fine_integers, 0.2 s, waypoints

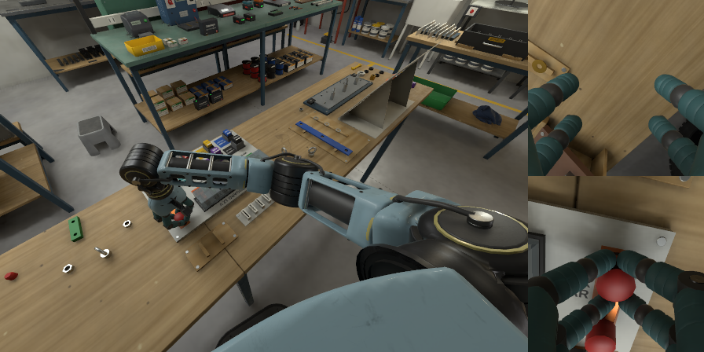R 470 53 929, 0 1 -100, -47 88 1, 0, tips 19 -7 130, 19 9 129, -19 9 129, -19 -8 130. L 334 401 1068, 0 -1 -100, -60 -80 1, 54, tips 18 36 131, 19 -35 131, -19 -36 131, -19 35 131. Base. Head -28 51. Camera 120 -34 1449, 55 -30 -78, -47 -88 0
46984,5265,92898,-7534,30454,100,0,1937,-749,12961,1857,853,12944,-1857,946,12933,-1857,-820,12990,33361,40086,106794,29737,-9876,31,5427,1829,3564,13088,1857,-3483,13089,-1857,-3575,13085,-1857,3500,13076,0,0,0,-4919,8931

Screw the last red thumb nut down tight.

47050,5283,93032,879,31354,61,0,1836,-315,12728,1857,17,12561,-1857,86,12552,-1857,52,12546,33369,40106,106780,29745,-9880,29,5446,1910,3529,13111,1857,-3558,13092,-1857,-3553,13080,-1857,3506,13070,2,7,2,-4894,8928
